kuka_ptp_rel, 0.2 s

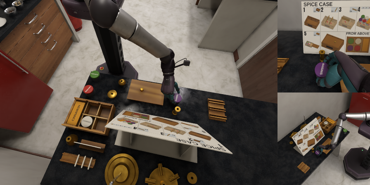R joints -39 91 47 71 43 -60 -9, 416 576 53, 16 57 -81, 97 -26 1, 39, tips 15 10 124, 15 83 125, 6 43 74, -10 40 66, -22 39 59. Torso joints 795. Base. Camera 744 417 699, -44 -8 -90, -19 98 0

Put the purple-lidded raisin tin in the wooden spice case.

GRIP(32.7)
SET_thumb({thumb_x -0.1, thumb_y 3.0, thumb_z 0.1})
SET_index({index_x 0.4, index_y -4.5, index_z 0.1})
SET_middle({middle_x 0.0, middle_y 0.0, middle_z -1.0})
